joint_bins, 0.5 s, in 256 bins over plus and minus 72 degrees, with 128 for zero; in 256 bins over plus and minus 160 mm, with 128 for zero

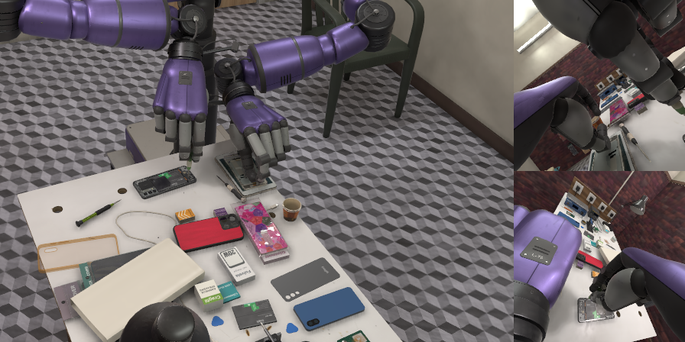R joints 98 47 -107 137 43 -100 116, 626 -306 103, 8 -8 -99, 90 -42 11, 0, tips 28 71 217, 42 92 220, 10 90 219, -18 75 98, -39 73 89. L joints 78 1 -106 99 -4 -94 104, 764 -168 59, 62 -6 -78, -78 7 -62, 12, tips 29 -54 196, 30 -110 198, 11 -76 130, -17 -70 116, -37 -69 104. Torso joints 398. Camera 1810 -852 1126, -65 42 -64, 48 87 8

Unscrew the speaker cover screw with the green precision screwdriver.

127 128 127 128 126 128 128 0 128 128 128 128 128 128 128 128 128 128 128 128 128 128 128 128 128 128 128 128 128 128 18 128 128 128 128 128 128 128 128 128 128 128 128 128 128 128 128
